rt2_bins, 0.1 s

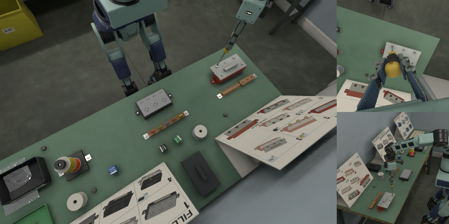R 421 265 217, 0 0 -100, -52 85 0, 31. Base. Camera 681 -218 701, -26 21 -94, 52 85 5

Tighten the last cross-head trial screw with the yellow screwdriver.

0 128 128 128 128 128 169 210 128 128 128
